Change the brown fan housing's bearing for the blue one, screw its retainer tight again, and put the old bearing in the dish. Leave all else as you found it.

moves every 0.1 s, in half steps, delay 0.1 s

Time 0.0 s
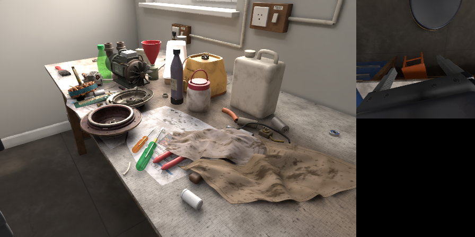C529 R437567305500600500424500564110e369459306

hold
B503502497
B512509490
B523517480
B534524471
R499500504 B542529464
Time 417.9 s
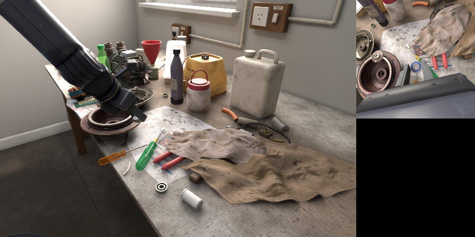C529 R471583402539578549579500438031e408463366

R408518549500470500500
R409520548502470501500
R415520544502474501500
R427516538500476500500
R444512529500482500500
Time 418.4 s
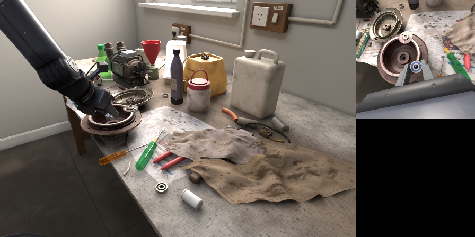C529 R444589416523578558593500464031e406463375

R460508519500488500500
R480504510500492500500
hold
hold
hold
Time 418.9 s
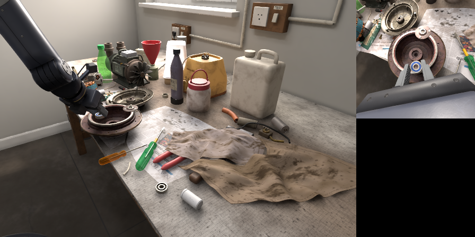C529 R438591420518578560596499472031e405463377

hold
R503512517
R508528539
R514540555
R516544559
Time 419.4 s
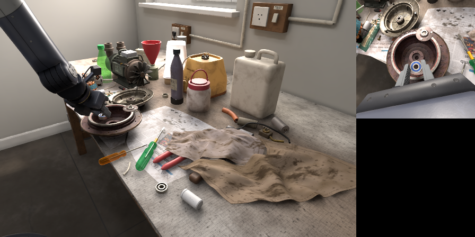C529 R439596428518578560596500472031e408469383

R513544548502502501500
R508540530
R503526512500500500500
R501514503
R501506498
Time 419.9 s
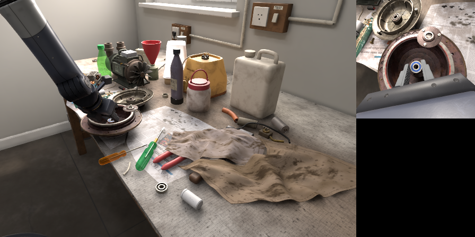C529 R442605436517578560596500472031e411478390

R501506498
R500504500
R498504499
hold
hold
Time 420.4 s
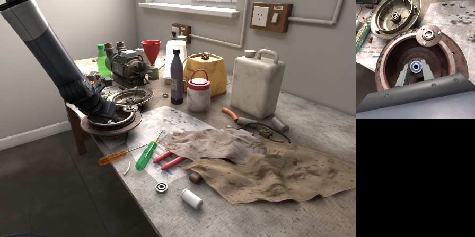C529 R442607435518578560596500472031e412479390

hold
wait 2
R500498500500500500514
R500498500500500500509
hold
hold
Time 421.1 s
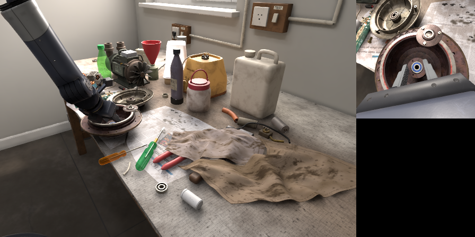C529 R442607436517578560596500472040e412479390

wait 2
R499484497500500500506
R499472497495500502508
R499472497487500505500
R498478499481498507500
R498480499480498506500
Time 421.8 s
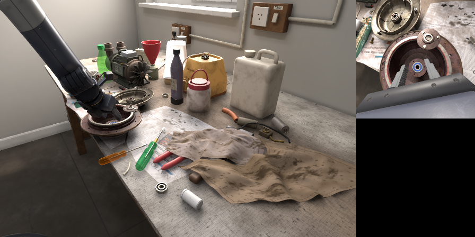C529 R442602435515584553596501472048e408473390

R499480497478500505504
R497482496477502507500
R499482497479500508500
R499482497477500507500
R497478496472500507507
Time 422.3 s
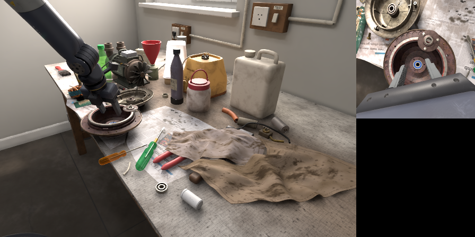C529 R442597435510593537596501473052e403469392

R499470497464498510500
R504464497456492513504
R524466505459464507500
R546476520471432502500
R554486530485416499500
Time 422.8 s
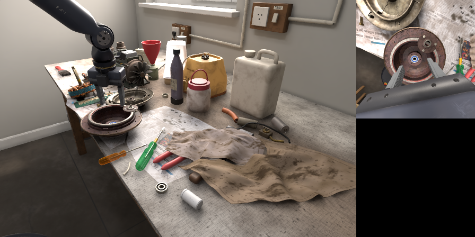C529 R447589437500600502600500500063e400470399

R553492532496414500503
R543496525500430500500
R532498517501450498500
R516498508501472498500
hold
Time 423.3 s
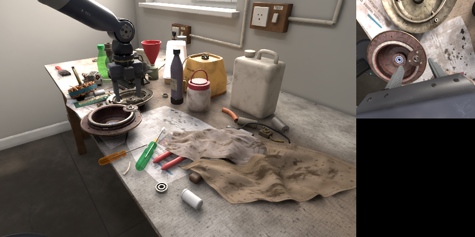C529 R457588444500600500585500553066e404478402

R500500500502498501500
hold
hold
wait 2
R498516499
R496536498
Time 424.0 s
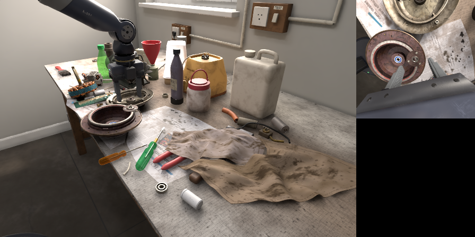C529 R457588444500600501584500554066e404479402

R496538498
R498528499
R498518499
R499512497
R499508497
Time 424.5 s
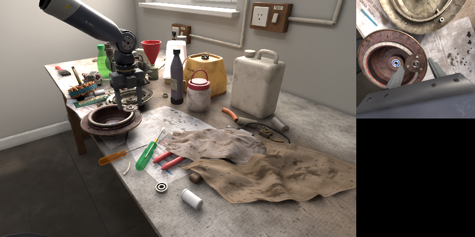C529 R457596444500600501584500554066e406483404

R501508498
hold
hold
R498498499498500499497
R498498499498500499509
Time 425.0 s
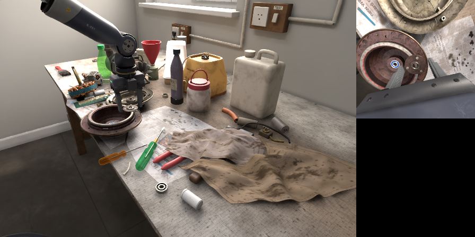C529 R457598444500600500584500554066e406485404

R499498497500500500497
R499498497
R499498497500500500497
hold
R498498499501500498497
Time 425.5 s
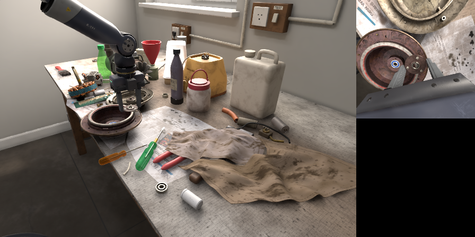C529 R457598444500600500584500554058e406485404

hold
hold
hold
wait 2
R499492497500500500497
R499484497
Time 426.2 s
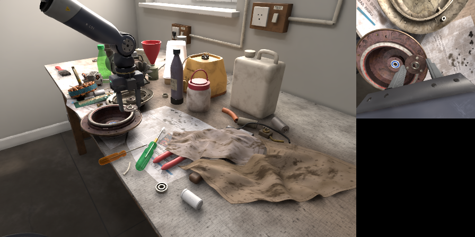C529 R457598444500600500584500554055e406484404

R494476495
R486474491
R470480479
R455490470
R446496464
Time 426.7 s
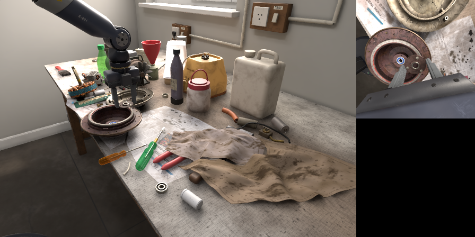C529 R451593440501600500584499554055e402476402

R447500466
R459508474
R473516483
R487512490499502502500
hold
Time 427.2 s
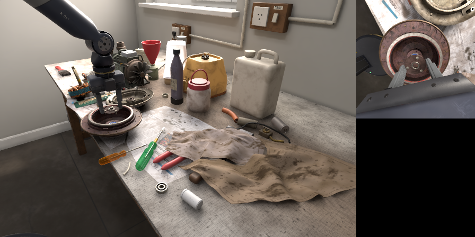C529 R442596434500600500584500554055e400472400

hold
hold
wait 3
R498516499
R498530499
R499532497
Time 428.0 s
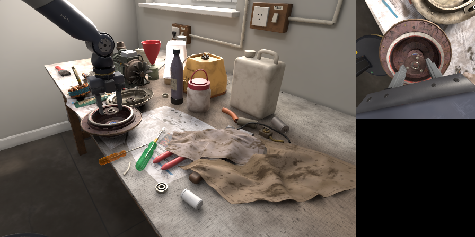C529 R442598434500600500585501553055e401474402

R499526497
R499522497
R498518499
R498510499
hold
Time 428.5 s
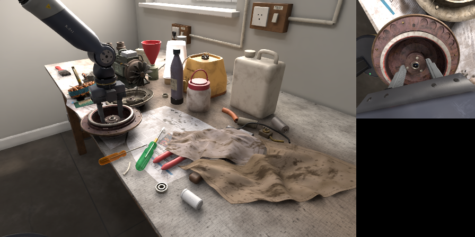C529 R442605434500600500585500553055e403478403

hold
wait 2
R501498498
R501500498
R501502498
R499504497
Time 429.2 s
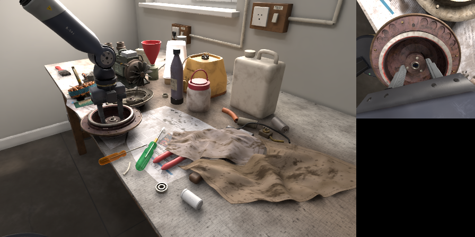C529 R442606434500600500585500553055e403478403

R499504497
R499504497
R500504500
R498504499
R499504497
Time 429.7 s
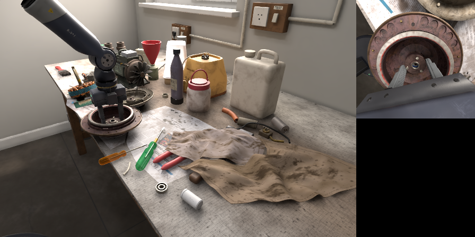C529 R442607434500600500585500553055e404479403

R499504497
hold
R498500499
R498500499
R499502497
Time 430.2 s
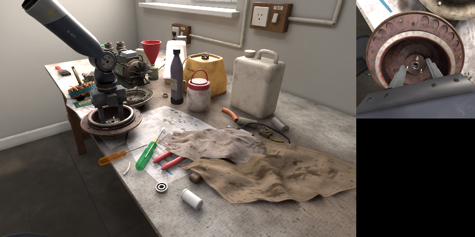C529 R442608434500600500585500553055e404480404

R499500497
hold
hold
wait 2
R498498499502500501511
hold
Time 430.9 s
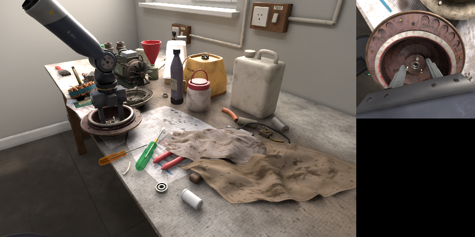C529 R442608434500600500585500553056e404480404

hold
hold
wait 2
R499488497
R499472497
R499454497
